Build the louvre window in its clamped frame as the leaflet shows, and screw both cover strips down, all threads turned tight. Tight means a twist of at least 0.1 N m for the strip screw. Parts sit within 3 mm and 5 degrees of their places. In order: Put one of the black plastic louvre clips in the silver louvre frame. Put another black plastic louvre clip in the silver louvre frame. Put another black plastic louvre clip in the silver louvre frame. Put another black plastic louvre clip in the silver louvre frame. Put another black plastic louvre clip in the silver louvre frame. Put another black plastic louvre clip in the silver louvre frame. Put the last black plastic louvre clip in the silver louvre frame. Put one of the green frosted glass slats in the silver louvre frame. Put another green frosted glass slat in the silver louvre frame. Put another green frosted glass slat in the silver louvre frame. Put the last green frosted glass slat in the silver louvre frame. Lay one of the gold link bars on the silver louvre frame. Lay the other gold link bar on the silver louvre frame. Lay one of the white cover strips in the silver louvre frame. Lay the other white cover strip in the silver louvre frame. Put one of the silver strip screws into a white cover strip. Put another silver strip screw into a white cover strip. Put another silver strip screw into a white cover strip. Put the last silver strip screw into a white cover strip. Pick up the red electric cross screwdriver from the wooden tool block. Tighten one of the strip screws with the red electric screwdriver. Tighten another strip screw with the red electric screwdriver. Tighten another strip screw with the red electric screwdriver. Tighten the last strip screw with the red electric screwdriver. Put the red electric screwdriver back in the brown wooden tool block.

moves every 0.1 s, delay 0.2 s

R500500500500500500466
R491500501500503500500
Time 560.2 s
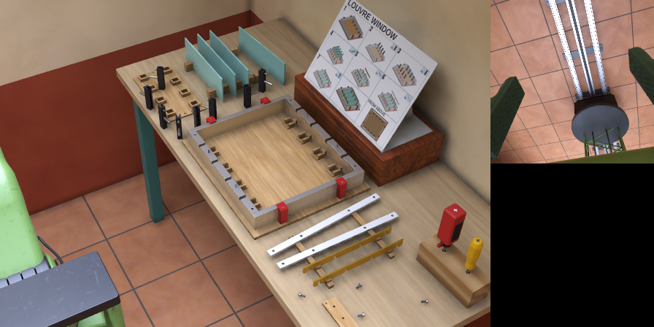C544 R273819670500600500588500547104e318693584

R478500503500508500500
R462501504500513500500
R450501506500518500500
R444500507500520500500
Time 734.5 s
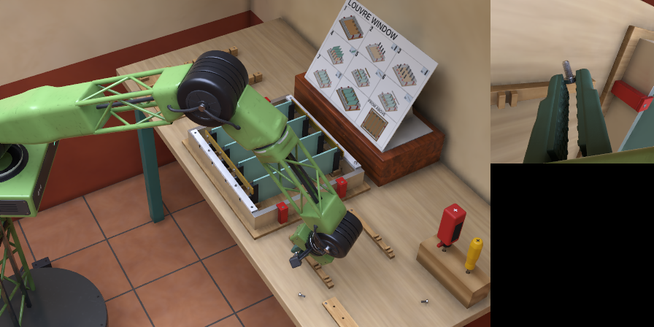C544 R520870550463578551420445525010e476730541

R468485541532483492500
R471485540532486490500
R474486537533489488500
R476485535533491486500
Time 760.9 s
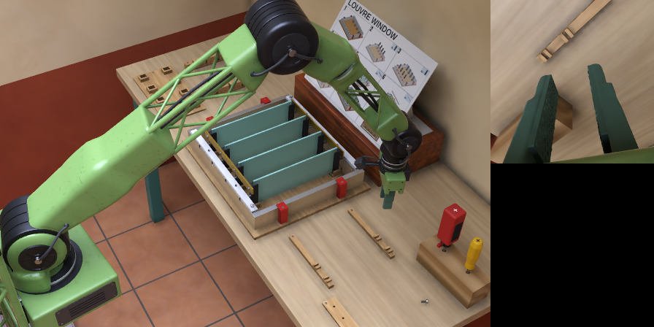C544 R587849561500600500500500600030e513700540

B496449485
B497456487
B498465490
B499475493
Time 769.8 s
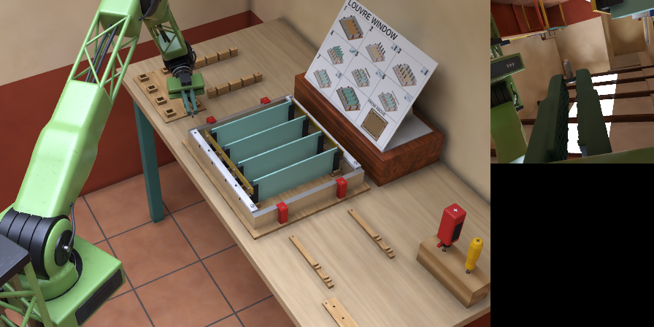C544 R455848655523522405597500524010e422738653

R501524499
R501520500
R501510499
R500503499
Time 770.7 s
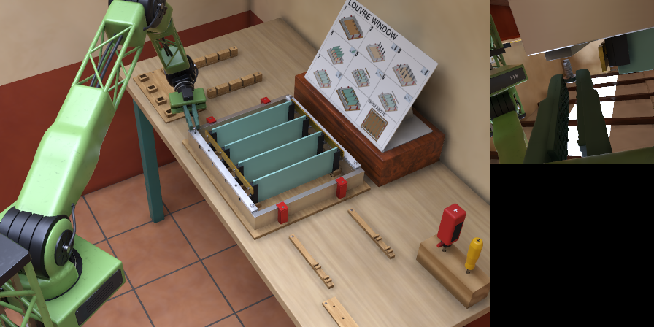C544 R455859655523522405597500524010e423747656

R501500500
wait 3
R500503501
R500506502
R500506501
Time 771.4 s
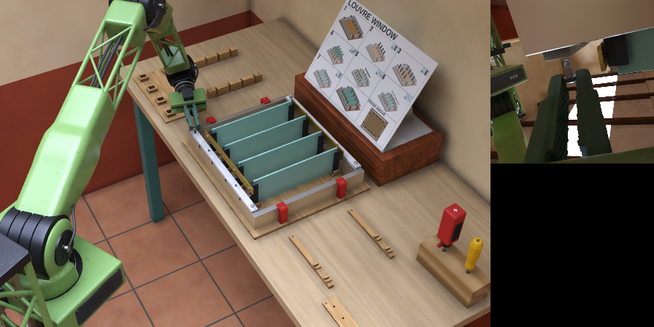C544 R456859655523522405597500524010e424747656

R499504500
R499504499
R500504500
hold
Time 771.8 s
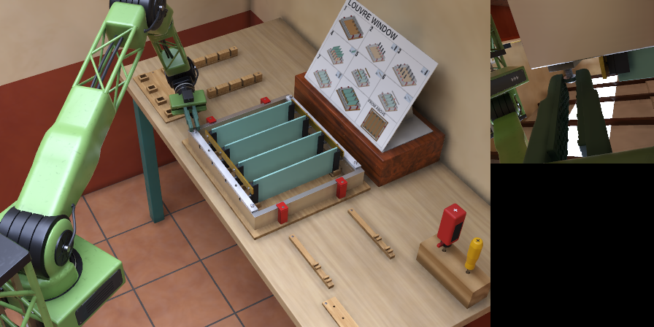C544 R455862655523522405597500524010e424749657

hold
hold
R500500500500500500510
R500500500500500500507
hold
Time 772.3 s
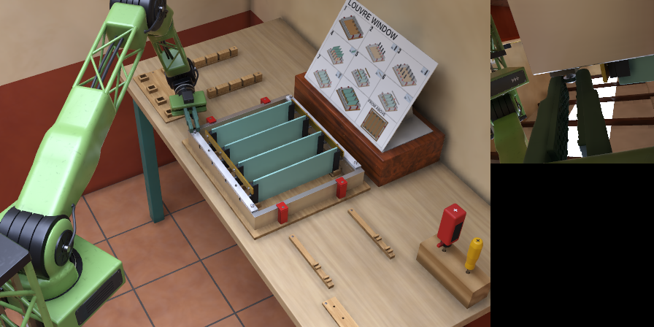C544 R456862655523522405597500524011e424750657

hold
R500492500
R500476500
R500457499
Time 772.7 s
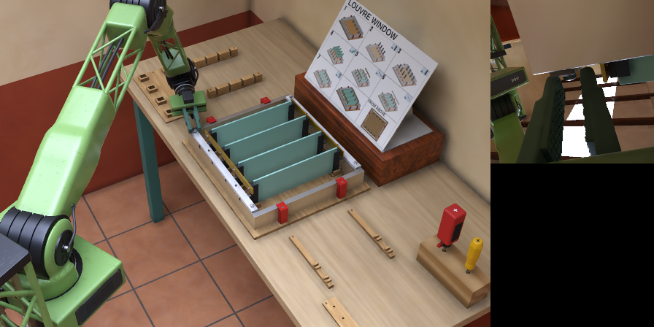C544 R456861655523522405597500524017e424749656

R500443500
R500437500
R500436500
R506443494502502501540
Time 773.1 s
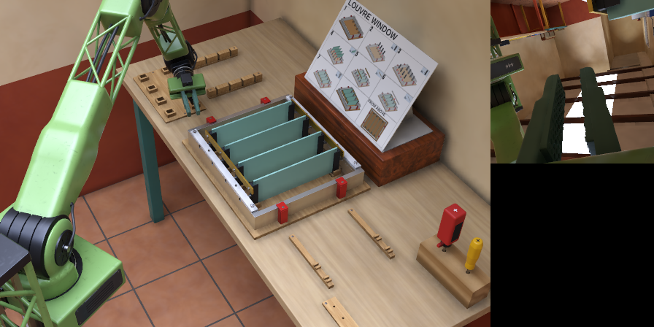C544 R456838655523523405597500524017e422730650

R518456483507506502540
R533474473513511503540
R544491468519515504540
R552503469523518503500
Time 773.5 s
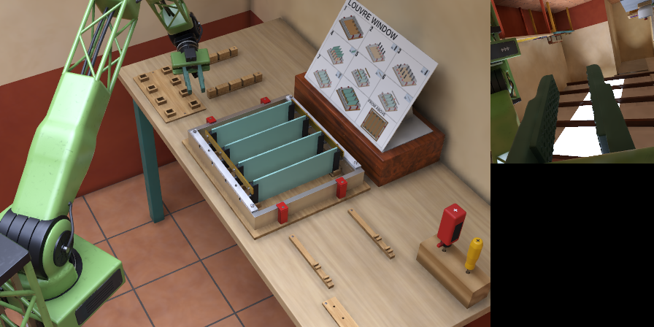C544 R463819648514534407599501516041e428710636

R557506474526519500500
R560506483526519498500
R562504490526518496500
R566504496525517494500
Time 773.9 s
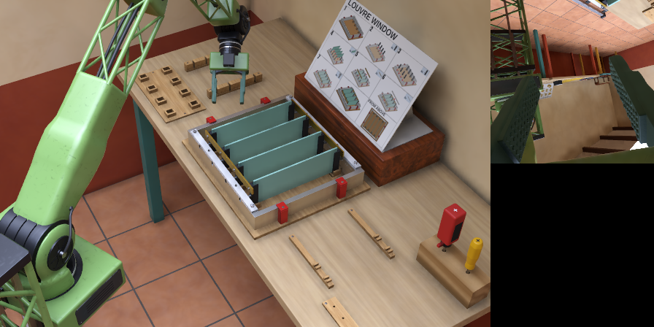C544 R487821637490565425599501488067e451697616

R568503500524516493500
R569503503522515492500
R569503505521514491500
R570503505520513490500
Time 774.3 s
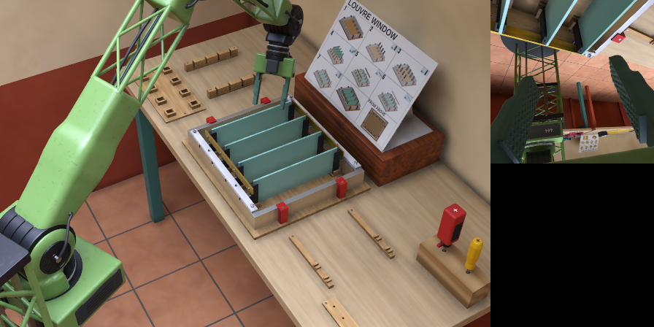C544 R517822636483588456593500463067e468693598

R571502505518513490500
R571501505516512490500
R569501504515511490500
R560500502513509491500
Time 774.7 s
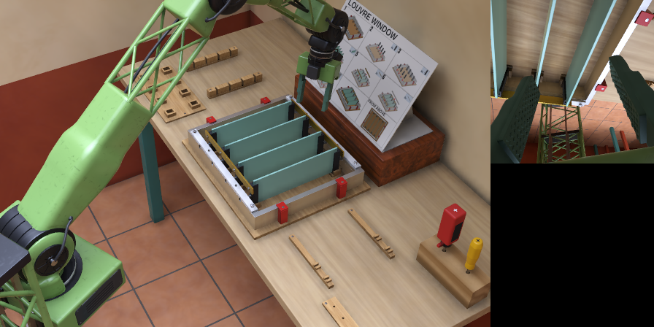C544 R548823638490598484584499445067e482695587

R546500502510507493500
R528501502507504496500
R511502502
R501501501501500499500
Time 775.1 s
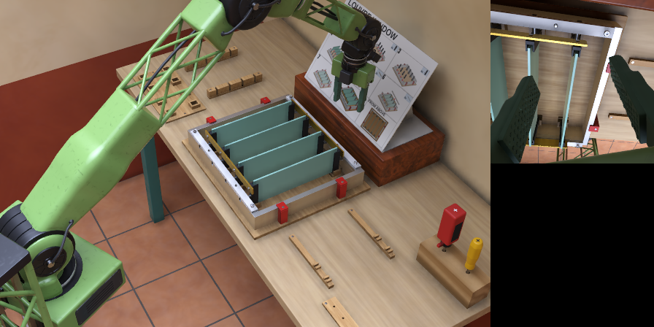C544 R569822638499600499577501436067e490699580

R499500501500500499500
hold
R500501501 B499497495
B495489483
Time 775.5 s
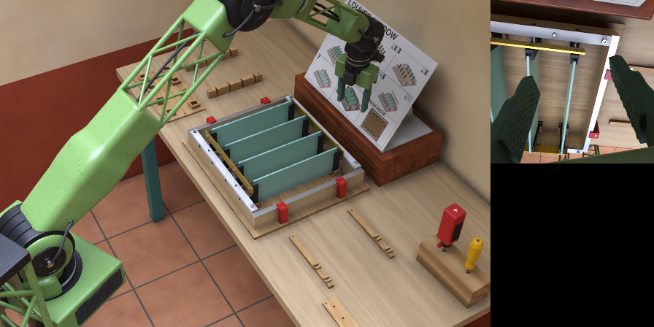C544 R569823638500600500577500436067e490699580

B489478466
B485468450
B484462440
B485459437
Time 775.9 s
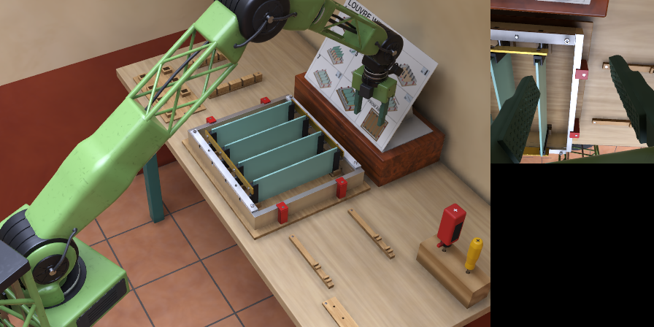C544 R587823610500600500571500429067e503699560

B487460440
B490465448
B495475462
B498487479
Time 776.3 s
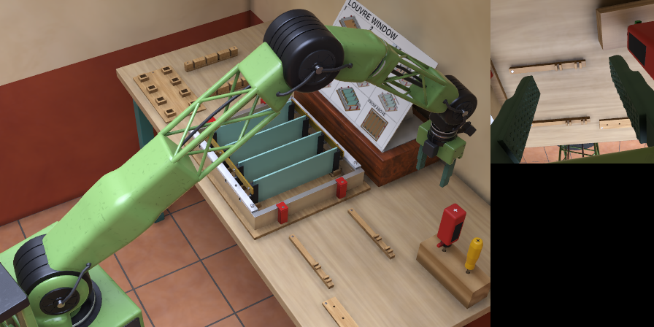C544 R617823553500600501557501418067e524699519

hold
hold
hold
hold
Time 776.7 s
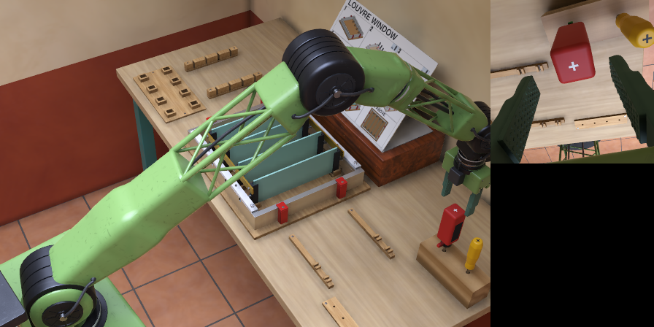C544 R621823542500600501553501416067e528699511

hold
hold
hold
R500514497500501500490
R500528494
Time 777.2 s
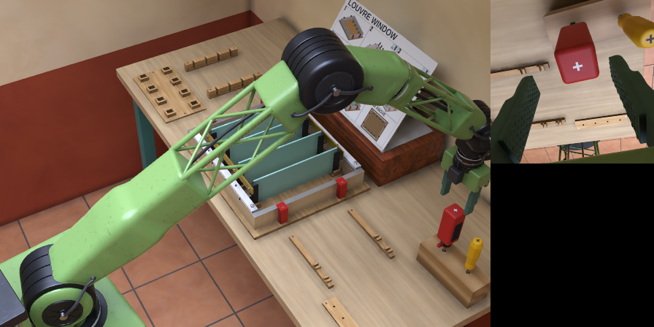C544 R621823542500600500554500416067e528699511

R500539496
R500540499500500499500
R500538500
R500532499500500500470
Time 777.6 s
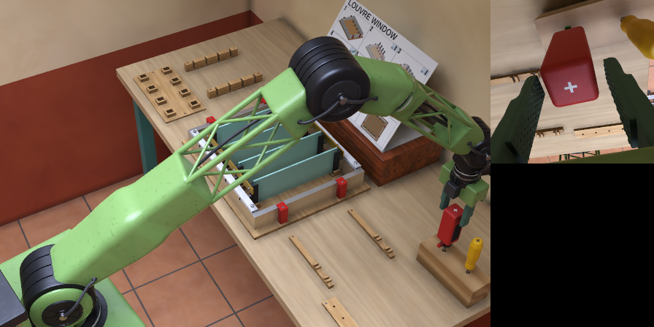C544 R621838540500600500553500415057e533706512

R499518499
R500506500
hold
R500499500
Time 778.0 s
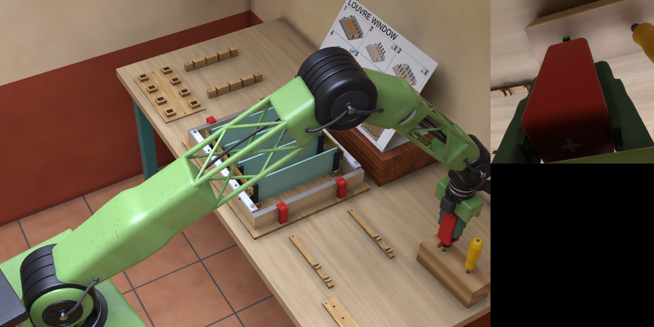C544 R621846540500600500553500415042e536710513

R500490500
R500481500
R500483500
R500492500
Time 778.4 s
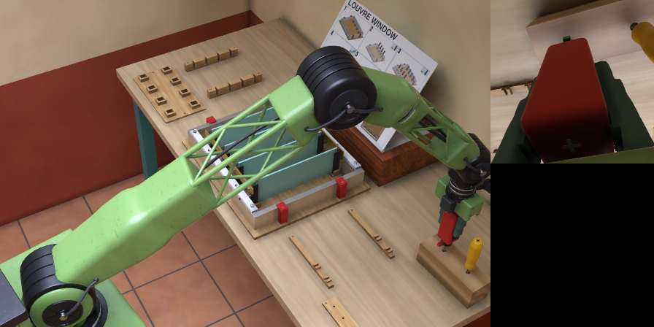C544 R621843540500600500553500415042e534708512

hold
hold
hold
hold
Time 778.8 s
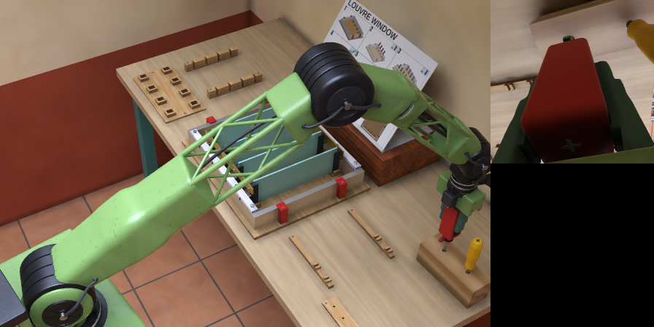C544 R621841540500600500553500415042e534707512

R499499501
R499499501
hold
R500499500501500500500
hold
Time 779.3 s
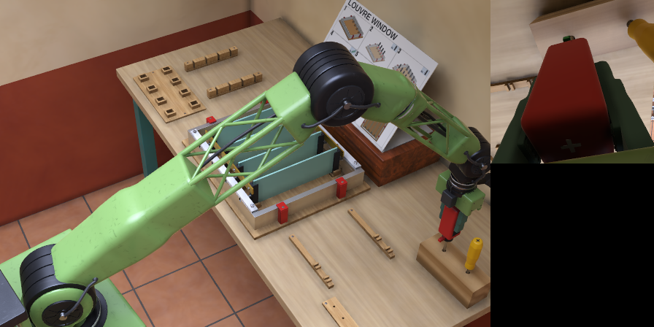C544 R621841540500600500553500415042e534707512

hold
R500485501
R500469501
R499456500
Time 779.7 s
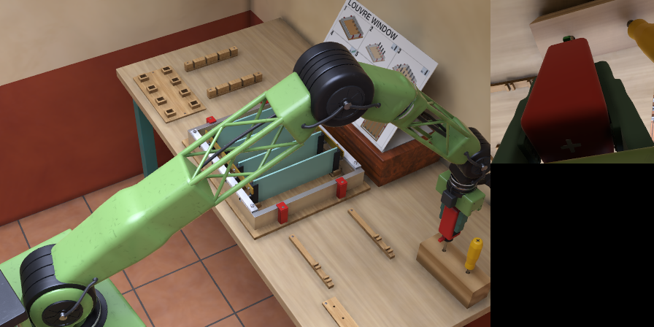C544 R621839541500600500553500415042e533706512

R499452502
R494454515500501500500
R489461531500502500500
R483478547500502500500
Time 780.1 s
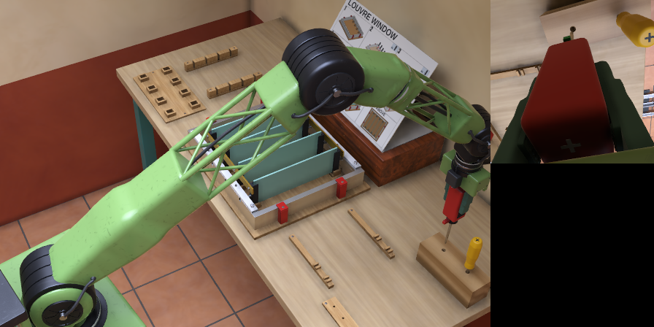C544 R620820543500600501552501415042e526696511

R479493557500503500500
R478500561500503500500
R478499561500503500500
R478499560500504501500
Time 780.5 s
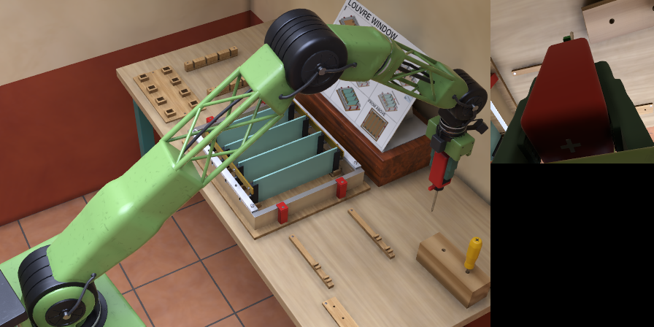C544 R612814567500600500549500413042e519694524

R477499561500504501500
R477500561500503500500
R477499560500503500500
R478499560500503500500
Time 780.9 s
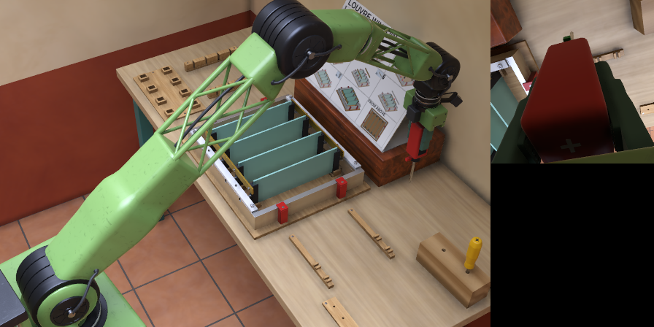C544 R602814593500600500544500410042e514698540

R478499560500503500500
R477499561500503500500
R478500560501504500500
R479500559501504500500
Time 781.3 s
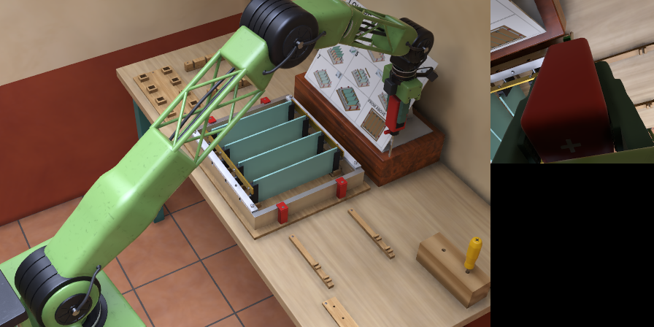C544 R592814620500600499539500408042e509704556

R480499555500503500500
R484499544500502500500
R489499529
R495498514
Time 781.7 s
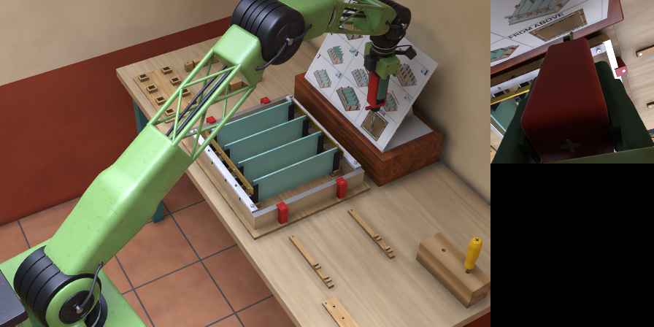C544 R584814644499600499535499406042e504713569

R498499505
hold
hold
B500501501
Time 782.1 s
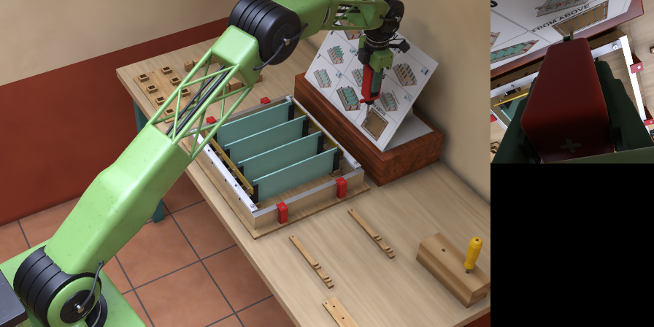C544 R582814647499600500535500406042e504714572

B501508511
B503519528
B505530545
B507536554
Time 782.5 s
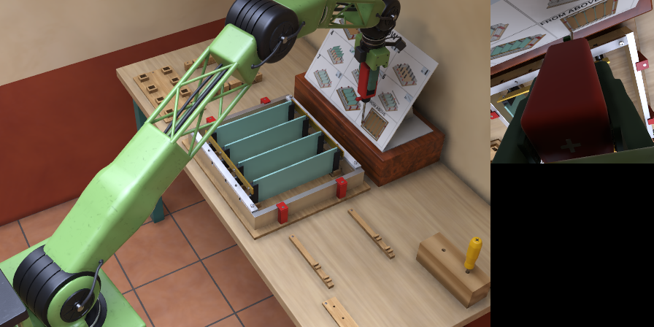C544 R574814657499600500538501408042e498714579

B508535553
B507528543
B505517527
hold
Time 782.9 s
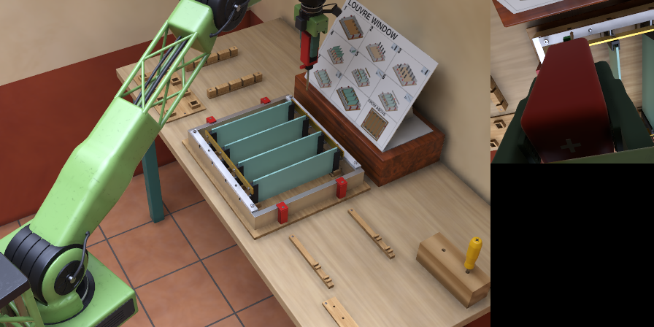C544 R537814695500600499551500414042e476714603

hold
hold
hold
hold
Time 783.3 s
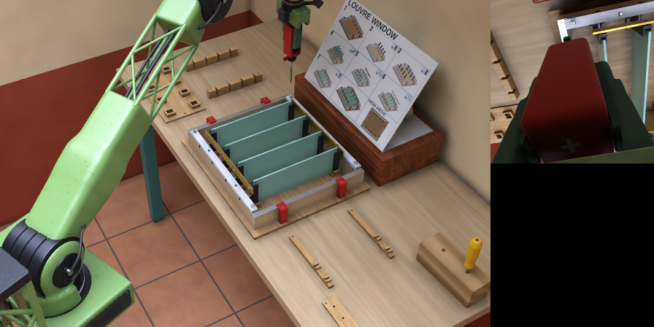C544 R530814702499600500553500415042e468714611

hold
hold
R501510500
R502522499
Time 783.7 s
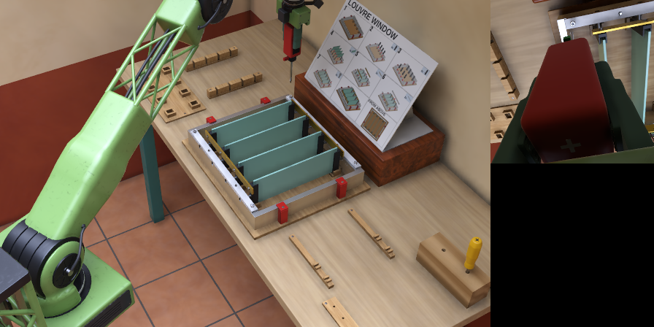C544 R530814702500600500553500415042e468714612

R502526499500501500500
R501521499
R501510500
R501503500
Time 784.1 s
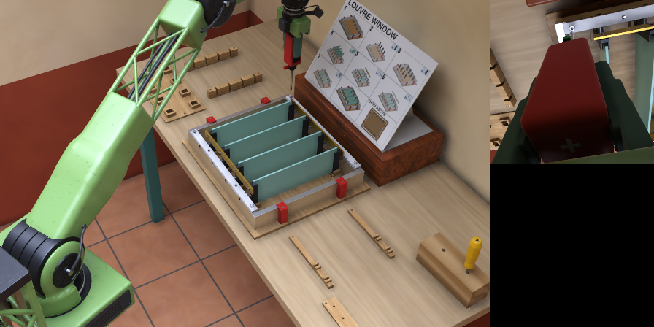C544 R530824702499600500553500415042e470719613

hold
hold
hold
hold
hold
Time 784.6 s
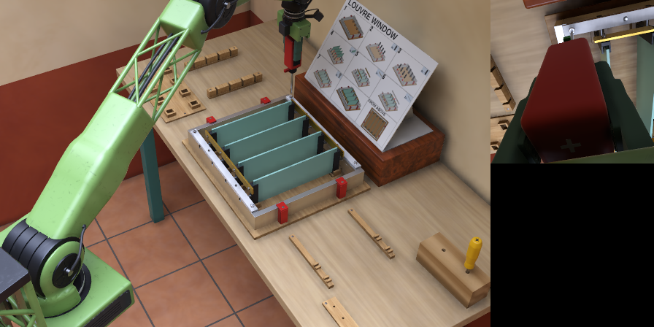C544 R530825702500600500553500415042e470719613

R500498499
hold
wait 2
R500504500
R500509500
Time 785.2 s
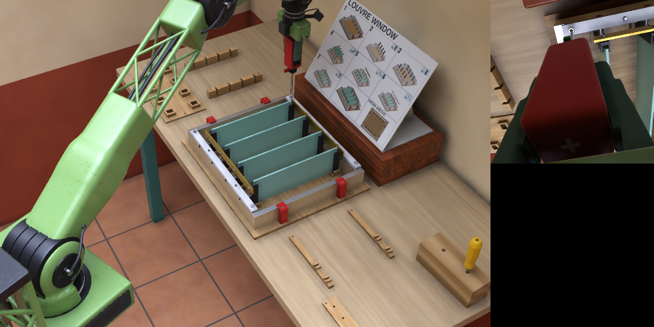C544 R531825701500600500553500415042e470719613

R500511500
R500508500
R500507499
hold
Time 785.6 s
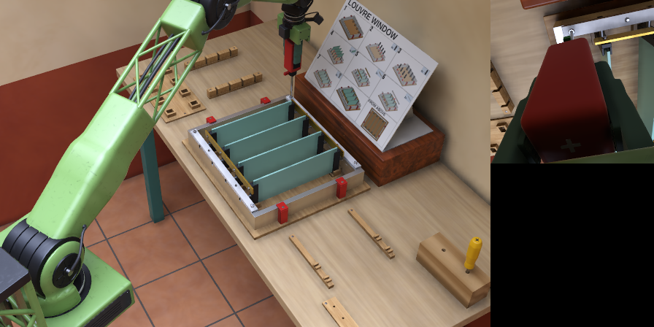C544 R530828701500600500553500415042e470720614

hold
R501508500
hold
hold
